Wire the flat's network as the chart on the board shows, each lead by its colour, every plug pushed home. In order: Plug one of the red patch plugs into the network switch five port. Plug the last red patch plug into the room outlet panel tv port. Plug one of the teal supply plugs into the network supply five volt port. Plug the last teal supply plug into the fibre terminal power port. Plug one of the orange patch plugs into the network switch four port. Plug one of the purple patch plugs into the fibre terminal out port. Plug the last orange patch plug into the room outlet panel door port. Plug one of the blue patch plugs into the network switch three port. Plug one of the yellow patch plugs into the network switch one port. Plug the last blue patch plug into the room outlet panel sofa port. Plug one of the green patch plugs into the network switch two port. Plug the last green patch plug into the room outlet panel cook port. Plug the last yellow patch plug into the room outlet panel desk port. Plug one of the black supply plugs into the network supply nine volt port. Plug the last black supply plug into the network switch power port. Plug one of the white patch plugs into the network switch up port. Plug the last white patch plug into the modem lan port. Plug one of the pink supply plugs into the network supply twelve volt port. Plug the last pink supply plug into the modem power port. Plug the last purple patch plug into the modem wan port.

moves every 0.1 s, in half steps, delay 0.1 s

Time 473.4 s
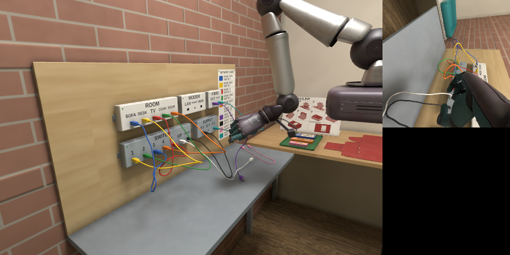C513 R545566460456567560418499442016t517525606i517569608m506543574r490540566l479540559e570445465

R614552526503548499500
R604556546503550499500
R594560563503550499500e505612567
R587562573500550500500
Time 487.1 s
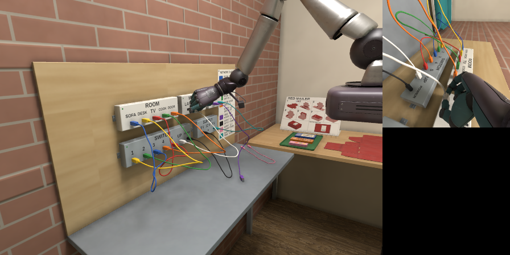C513 R500539490440559554433500425003t518534607i518560608m506545563r490542556l478542551e584428464

R500496509503496504500
R497494516505494504500
R493494519
R493494514
R494496508504498500500
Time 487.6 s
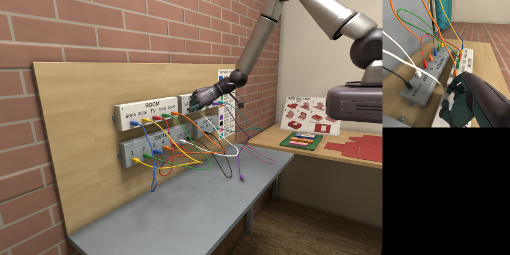C513 R499538492438558553435501424003t518534607i518560608m506545563r490542556l478542551e584429465

R494498504506500496500
R494502499508500493500
R493502497505496489500
R494500499497490488500
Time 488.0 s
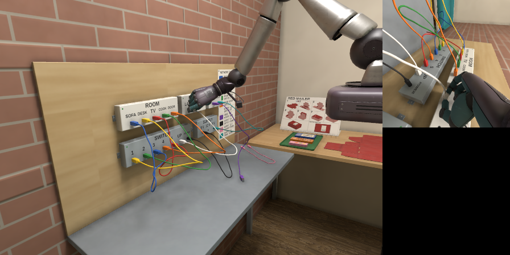C513 R498538492439557555436504424003t518534607i518560608m506545563r490542556l478542551e584428464

R496496503491482487500
R501492507486480489500e520506532
R503492508484482492500e518506531
R503494508487488494500e514506522
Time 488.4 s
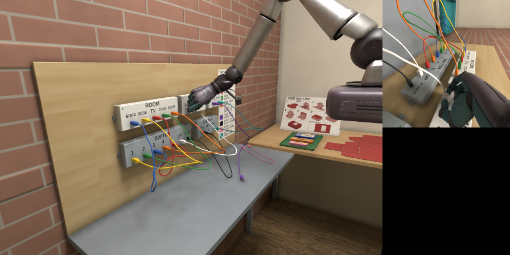C513 R498538493439563547442505419003t519534607i518559608m506545563r490542556l478542551e586429467

hold
R503496504
hold
hold
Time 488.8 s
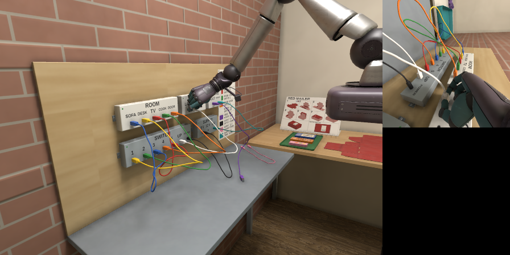C513 R498538493438566542445503416003t519534607i518559608m506545563r490542556l478542551e587429469

hold
hold
hold
hold
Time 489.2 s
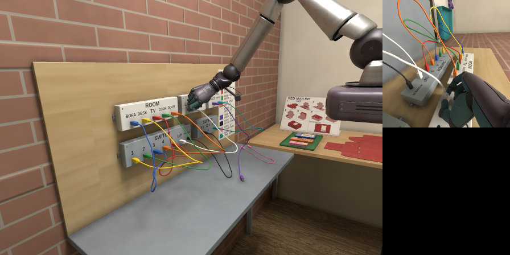C513 R498538493438567542446502416003t519534607i518559608m506545563r490542556l478542551e587429469

R504498500
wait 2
R501498503498500499500
R499496506496500498500
R497496507
R493498510
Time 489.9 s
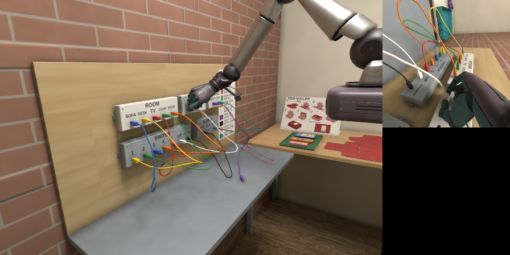C513 R498538493439568541446502416003t519534607i518559608m506545563r490542556l478542551e587429469

Rt501525481i506475480r500501500
hold
hold
hold
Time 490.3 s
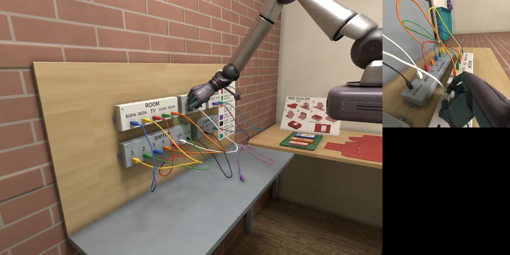C513 R498538494439568541446501416003t519534607i518560608m506545563r490543556l478542551e587430469

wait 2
R500498504t500519488i504481487
R501498503t500506497i501494497
R504498502t500499500i500501500
Rt500496500i500503500
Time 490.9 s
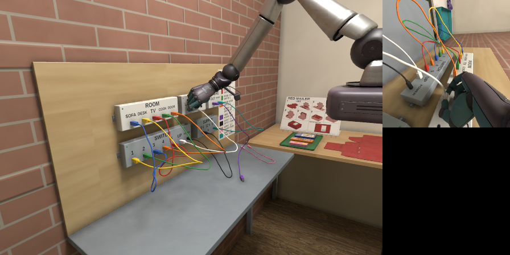C513 R497538494439568541446501416003t519534607i519560608m506545563r490543556l478542551e587429469

R507498499500504500500t500494502i499506500m500500501
R510498494499506502500t499492501i499507500m500499505r500500503l500499501
R515498487499508502500t499496500m500500506r500499504l501498505
R521498484500510504500t499498499i500502500m500500506r500498507l500498504
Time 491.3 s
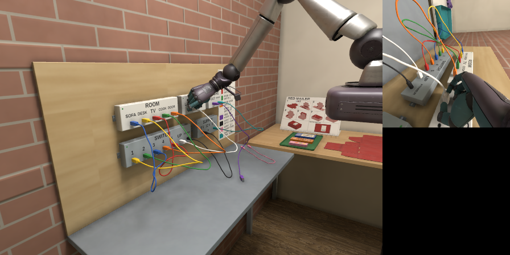C513 R498538494440568542444501417014t518526608i518567608m506544567r490543559l478541552e588429469

R525500481501510503500m500500506l501499506
R527500480499510502500t500500499i500499500m500499505r500500503
R520500485499508502500r500500502l501499504
Rr500500502l500500502
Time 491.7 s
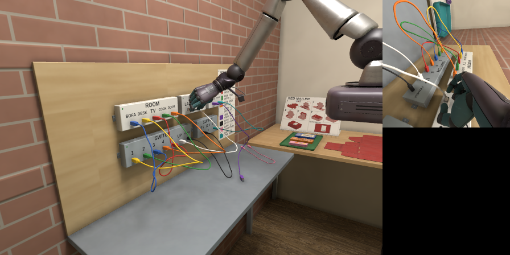C513 R502538491441567545439500421014t518526606i518567608m506543574r490541564l479539559e589427467

Rl500500501
Rr500499501
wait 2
R500502500t500505500i500495500
hold
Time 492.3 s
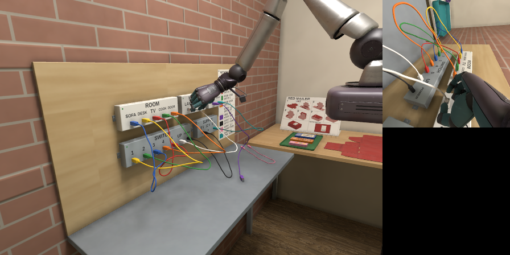C513 R502538490441567546438500421013t518527606i518567608m506543574r490540566l479539559e589426467

R499504502i501495500
Rt500502500i501495500
Ri501495500
Rt500502500i500495500
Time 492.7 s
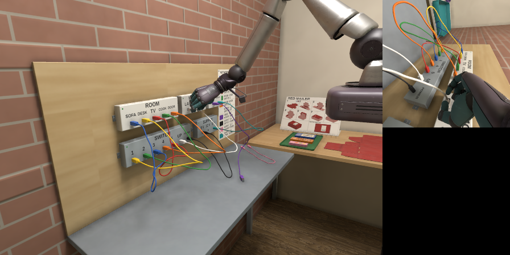C513 R502538491441567546438500421005t518532606i518560608m506543574r490540566l479539559e589427468

R500498500t500503500i500495500
Rt500504500i501495500
Rt500504500i501495499
R502498501t500503500
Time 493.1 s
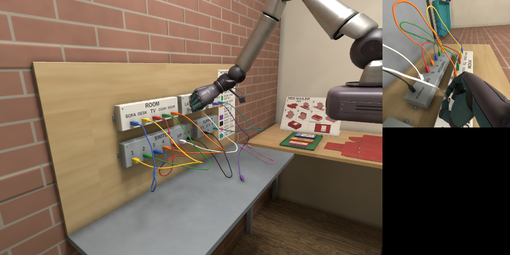C513 R501538491441567546438500421000t518535607i519554609m506543574r490540566l479539559e589427468

Rt500501498i500497498
Rt501507496i502491495m500500498r500500498l500500498
Rt502513492i503486491m500500497r500500497
Rt501515491i501486490m500500497r500500497l501500497
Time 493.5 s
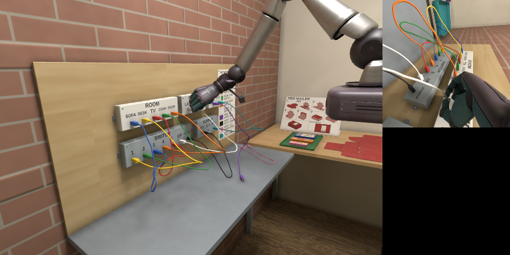C513 R501538491441567546439500421000t518537606i523551607m506543573r490540565l479539558e589427468

Rt501512494i499489493m500500497r500500497
Rt501507497i501493496m500500497r500500497l501501498
R499498502m500500497r500500497l500500498
R493498505t501507497m500500497r500500497l500500498
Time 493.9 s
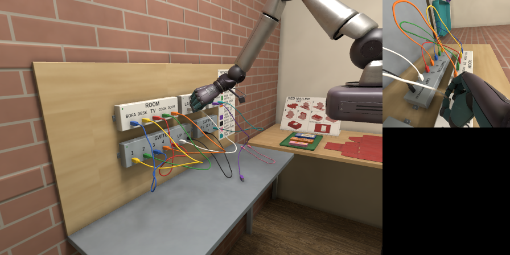C513 R501539491441567546438500421000t518537605i519551607m506543569r490540561l479540555e589427468

R489498508t501508496i502492495m500500497l500500498
R485496513t501510495i502491494m500500497r500501497l500501498
R481496517t501512495i502489494m500500497l500501498
R477496520t501514494i502488493m500501498
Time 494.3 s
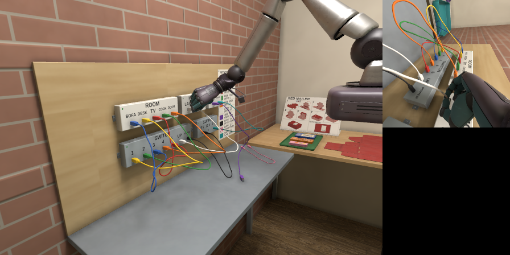C513 R501539491441567545439500421000t518537604i520550606m506543565r491541558l479540553e588428468

R474496521t502515493i503487492r499501499l500501499
R472496522t502516493i503486492m500501499l500501499
Rr499502499
hold
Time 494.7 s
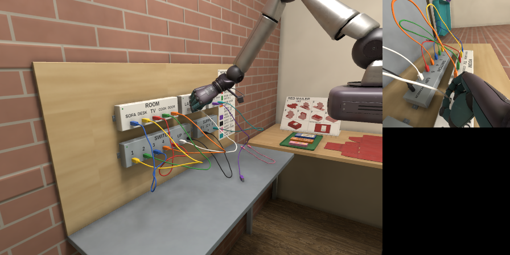C513 R500539492441567545439500421000t519537603i520550604m506545563r490542556l478542551e587429469

R476494522
hold
hold
hold
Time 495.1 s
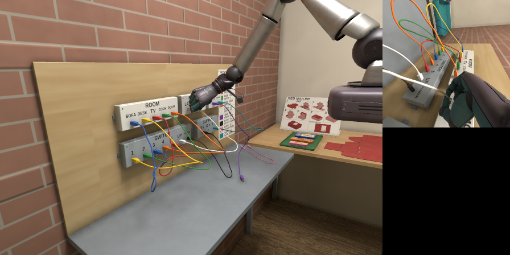C513 R500539492441567545439500421000t519537603i520550604m506545563r490543556l478542551e587429469

R475492524
R474492525
hold
hold
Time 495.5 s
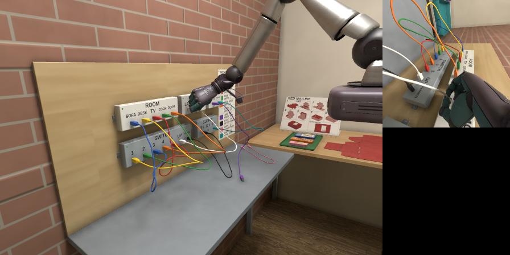C513 R499539492441567545439500421000t519537603i520550604m506545563r490543556l478542551e587430469

hold
hold
R474490527
R471490528
hold
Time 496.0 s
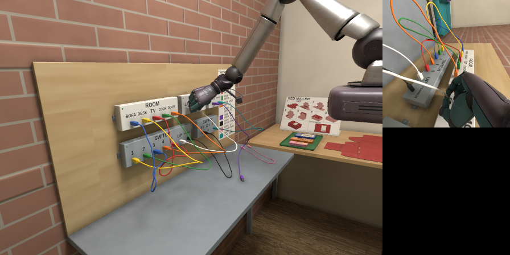C513 R499539492441567545439500421000t519537602i520550604m506545563r490543556l478542551e587430469

hold
hold
hold
hold
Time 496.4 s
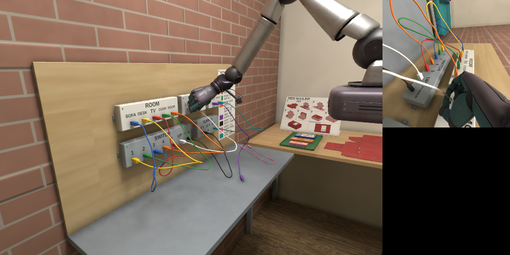C513 R498539492441567545439500421000t519537602i520550603m506545563r490543556l478542551e586430469

hold
R482492523t500515495i502487495
R489494514t500509498i501494498m500500502r500499502l500499501
R497496507500500500500t499498503i499507503m500499507r500499503l500499503
R502496501t498492503i497516504r500498508l501497506
R502498501t498489505i497517504m500499508r500499505l501498507
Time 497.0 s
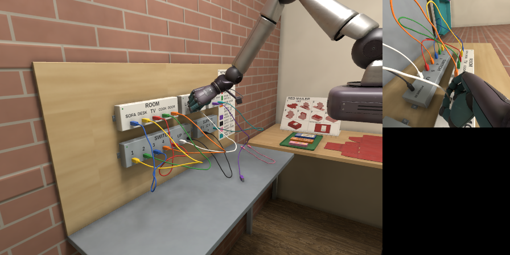C513 R499539492441566546439500421000t519536603i519555604m506544568r490541560l478540554e587429469

R505496498t497488504i497516504m500498504
R516488490t497490504i498508502m500499503r500500502
R533474478t499496501i500501500m500501502
R563460466497502501500t500501500i500497500r500500502
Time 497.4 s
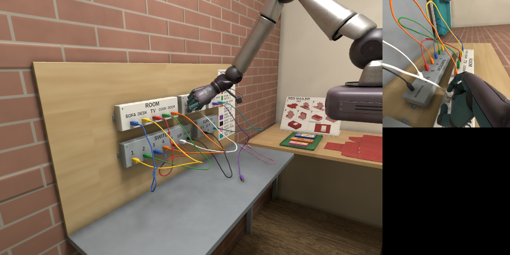C513 R500538492441567546439500421017t517524607i517570608m506543573r490541564l479539559e588427468

R591454459496506500500t500503499r500500502
R615460464491516500500
R628470471487528500500
R626480479479536501500
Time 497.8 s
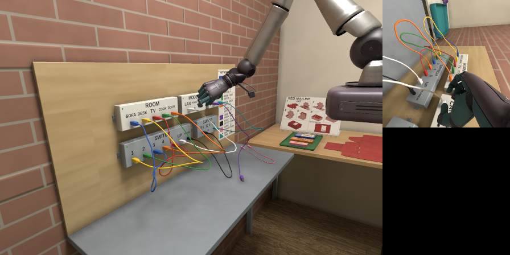C513 R515532486444568547434497425014t517527606i517567608m507544574r490541566l479539559e597418462

R614486484477542502500
R601488489475544501500
R589490490475546501500
R584492492476546504500
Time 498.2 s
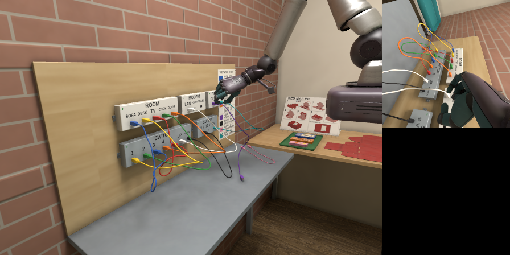C513 R532530483454574549419487443014t517527606i517567608m507544574r490541566l479539559e605412457

R580494494476546504500
R580496499476546504500
R581498503476546504500
R582502509478548505500
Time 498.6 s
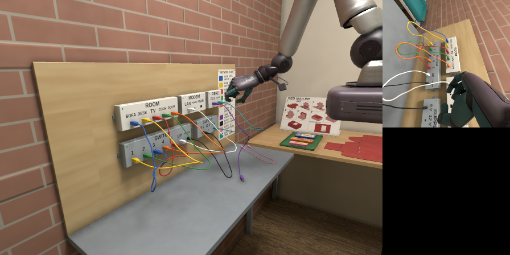C513 R545530483465580549408479467014t517527606i517567608m507544574r490541566l479539559e609409453

R580504514477548507500
R580506519477548507500
R578510522477546507500
R577512528479546507500
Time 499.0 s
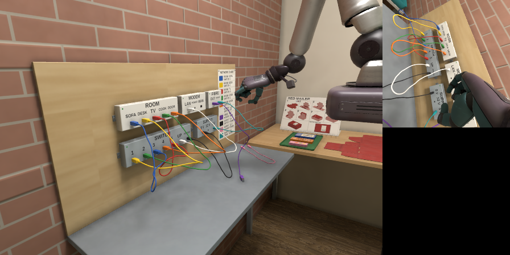C513 R557531485474585547404474494014t517527606i517567608m507544574r490541566l479539559e613407453

R575516534479546507500
R573520538480548508500
R569522540480548510500
R569524542480548510500
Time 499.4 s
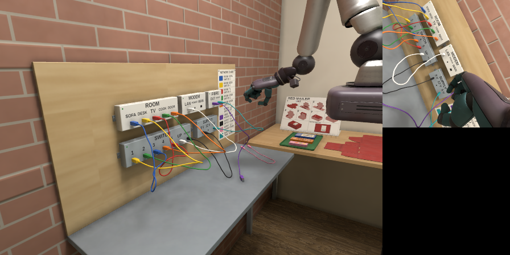C513 R568534491481589542407470522014t517527606i517567608m507544574r490541566l479539559e614409456

R568524544480548510500
R569524545481546511500
R569524545481546511500
R570524547481548511500
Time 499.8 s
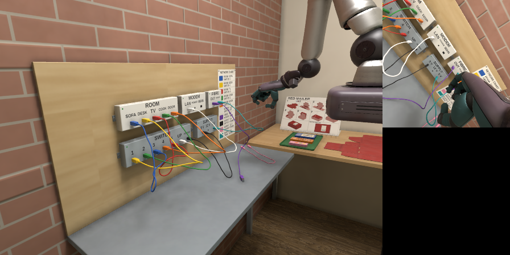C513 R579538497486592537418469547014t517527606i517567608m507544574r490541566l479539559e614411462

R569524547483548512500
R569524547483548512500
R569526545483548512500
R570526547485548513500
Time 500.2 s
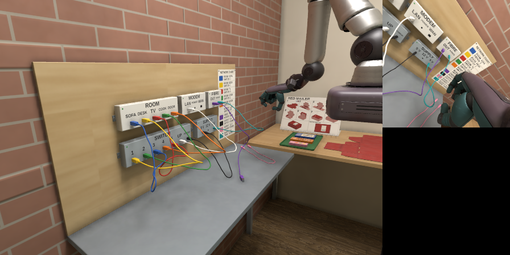C513 R589542505489594531435469569014t517527606i517567608m507544574r490541566l479539559e616414468

R570528547485548513500
R568528548487548514500e520524541
R564532551487548514500e519526543
R558536555487548514500e514530545
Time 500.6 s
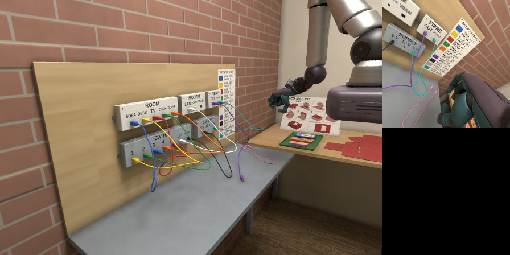C513 R600547512489596526457472586014t517527606i517567608m507544574r490541566l479539559e619418474

R552540558487550514500e510534545
R542544560489550513500
R535546561489550513500
R525550563491550514500
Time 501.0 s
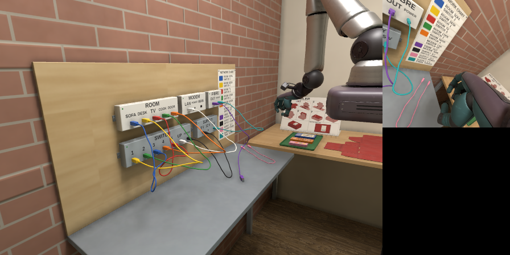C513 R607553521488597523483476596014t517527606i517567608m507544574r490541566l479539559e620423482

R518552564490550515500
R508554566492550516500
R500556564493548514500
R495556564493548514500
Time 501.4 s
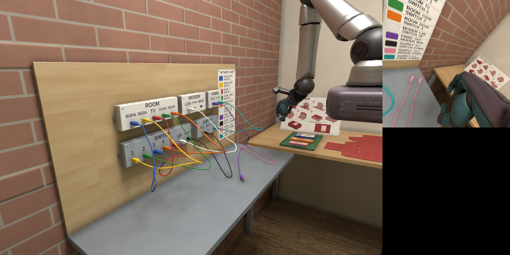C513 R609562532486597521511480597014t517527606i517567608m507544574r490541566l479539559e618431488

R492556563493550514500
R490556562495550515500
R490552557496548513500
R493538541497534510500
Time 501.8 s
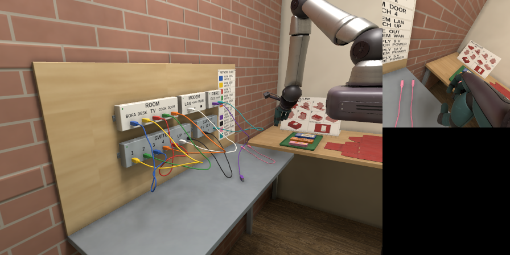C513 R607571542484596522538485591014t517527606i517567608m507544574r490541566l479539559e612439493

R496522522499520506500
R500508509
hold
hold
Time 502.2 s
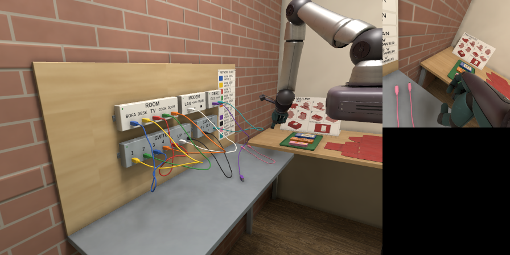C513 R607574545483596523546487588014t517527606i517567608m507544574r490541566l479539559e610442494

hold
hold
hold
hold
R499498497
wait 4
R497516516498516504500
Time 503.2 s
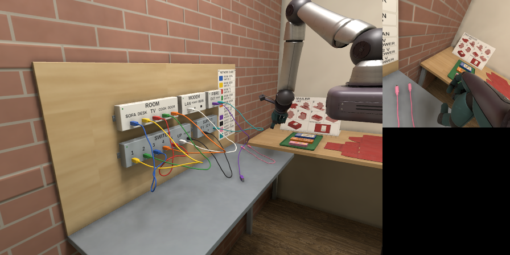C513 R606574545483596523546487588014t517527606i517567608m507544574r490541566l479539559e610442494

R490534535498530508500
R480548550498544513500
R474554554498548513500e458564518
R466554552499550515500e459566516
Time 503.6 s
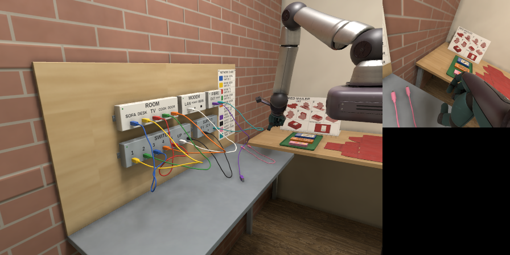C513 R604580552483595525562490578014t517527606i517567608m507544574r490541566l479539559e604449496

R459556549499550515500e464570516
R444558546500550513500e465578517
R434562546500550513500
R420564541501546512500
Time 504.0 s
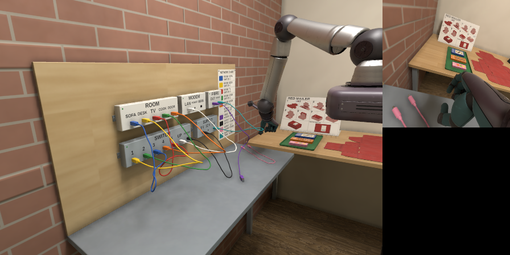C513 R598587559483594529579495561014t517527606i517567608m507544574r490541566l479539559e600457498

R413562538501540512500
R414556532501530507500
R421550526500520504500
R432540521
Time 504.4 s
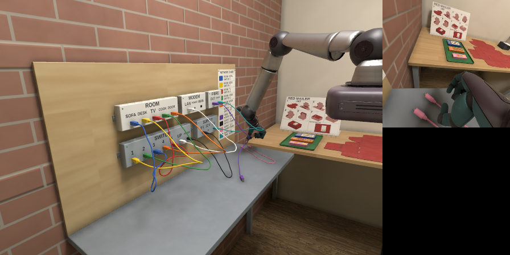C513 R585597566485593533590499544014t517527606i517567608m507544574r490541566l479539559e597472501

R446532516
R464520509
hold
R493502501
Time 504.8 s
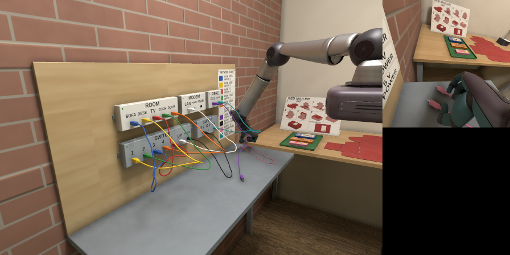C513 R576602568485593534591500541014t517527606i517567608m507544574r490541566l479539559e594483500

hold
hold
hold
hold
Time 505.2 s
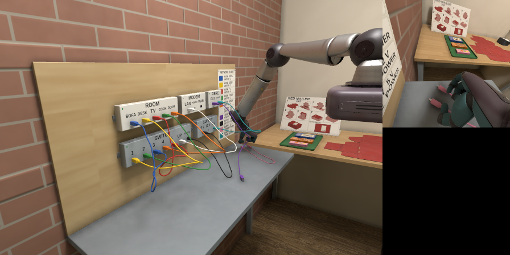C513 R576602569485593534591500541014t517527606i517567608m507544574r490541566l479539559e594483500

hold
hold
hold
hold
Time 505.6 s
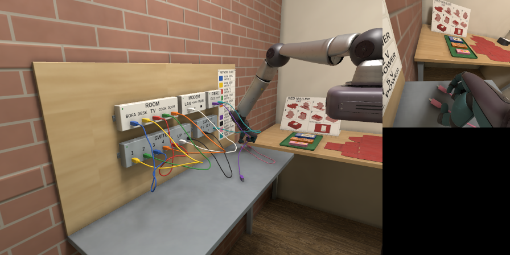C513 R576602569485593534591500541014t517527606i517567608m507544574r490541566l479539559e594483500

hold
R490514502505506503500
R481530507509510504500
R476544508511514505500
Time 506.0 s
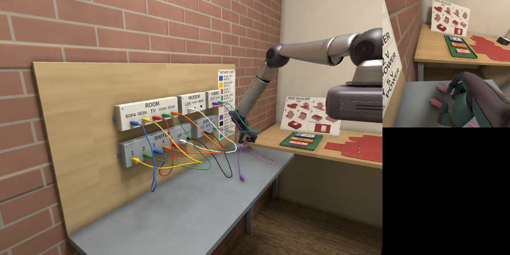C513 R575604569485592536592500539014t517527606i517567608m507544574r490541566l479539559e593486500

R479548507511514505500
R484544506
R492536503505506503500
R497524501
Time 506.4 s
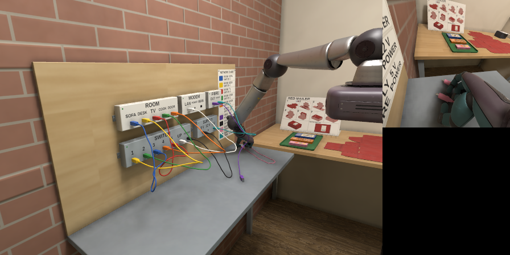C513 R571611571486590541594500533014t517527606i517567608m507544574r490541566l479539559e591496498

hold
R501504498
hold
hold
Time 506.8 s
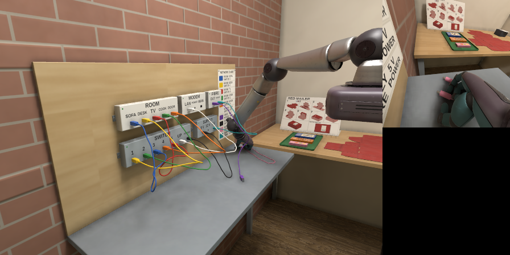C513 R571613571485590541594500533014t517527606i517567608m507544574r490541566l479539559e590498498

hold
hold
hold
hold
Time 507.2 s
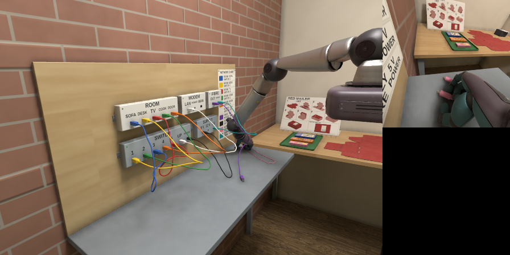C513 R571613571485590541594500533014t517527606i517567608m507544574r490541566l479539559e590498498

Ri500497500
Rt501503500i501494500
hold
Rt501504500i501494500
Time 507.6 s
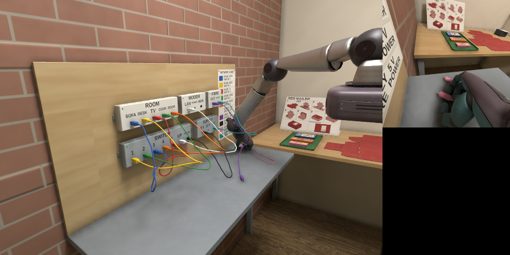C513 R571613571485590541594500533009t517529606i518562608m507544574r490541566l479539559e590498498

Rt500503500i500494500
Rt500503500i501494500
Rt500503500i501494500
Rt500503500i501497499
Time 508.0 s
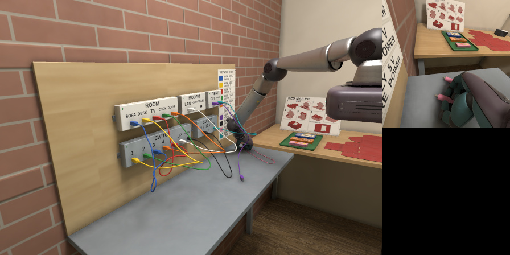C513 R571613571485590541594500533002t518532607i519556609m507544574r490541566l479539559e590498498

Rt501503498i501495497m500500499r500500499
Rt501510494i502490492m500500497r500500497l500501498
Rt502516490i503484488l501500497
Rm500500497r500500497l501501497
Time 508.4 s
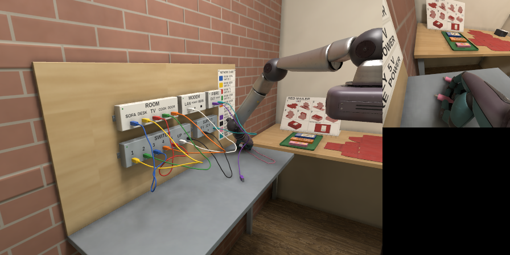C513 R571613571485590541594500533001t518534606i520556608m507544572r490541564l479539558e590498498

Rt501515492i502484490m500500497r500500497l501501498
Rt501510494i502488493m500500497l501501498
Rt500507496i502490495m500500497r500500497l500500498
Rm500500497l500500498
